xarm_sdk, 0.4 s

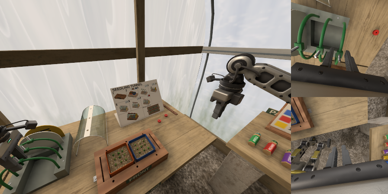R 399 -370 290, 0 0 -100, 35 -94 0, 14. L 398 410 174, 0 0 -100, -94 -34 0, 32. Base. Head -10 29. Camera 129 -15 558, 86 -14 -49, -17 -99 0
right.set_servo_cartesian([398.9, -369.6, 289.8, -180.0, -0.2, 20.3])
right.set_gripper_position(106)
left.set_servo_cartesian([397.7, 409.8, 173.9, 180.0, 0.0, -69.8])
left.set_gripper_position(245)
base.move(0.0, 0.0, 0.0)
head.move(-9.6, 29.2)

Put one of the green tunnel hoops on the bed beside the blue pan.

left.set_servo_cartesian([397.9, 410.1, 177.6, 179.7, -0.5, -69.8])
left.set_gripper_position(0)
